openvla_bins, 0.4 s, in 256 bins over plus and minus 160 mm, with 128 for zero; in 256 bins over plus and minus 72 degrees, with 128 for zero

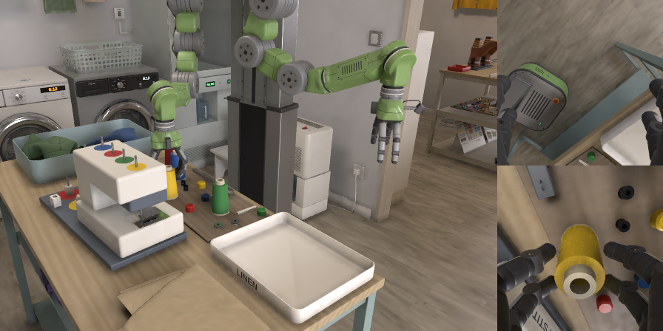R -258 25 1364, -1 92 39, 94 -12 32, 45, tips 18 -30 146, 18 30 146, -18 30 147, -18 -30 146. L 383 -47 1207, -2 92 39, -14 39 -91, 126, tips 18 74 147, 18 -74 147, -18 -74 147, -18 74 147. Base. Camera 1422, 1 -92 -39

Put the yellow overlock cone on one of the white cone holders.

128 129 128 128 128 128 65 128 134 128 128 122 128 128 122 128 128 134 128 128 128 128 128 128 128 255 128 128 128 128 128 128 128 128 128 128 128 128 128 128 128
